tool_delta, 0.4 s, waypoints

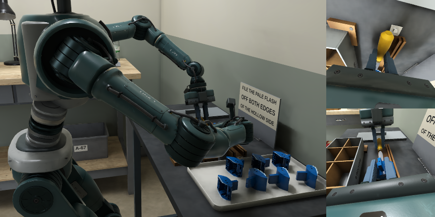R 192 388 1029, -18 27 94, 95 -21 24, 21. L 162 418 1162, 15 92 -35, 97 -6 25, 18. Base. Camera 451, 0 30 95, 100 -1 0

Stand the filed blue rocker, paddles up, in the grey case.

R501497504501454500500 L503500504500501500482 B500500500
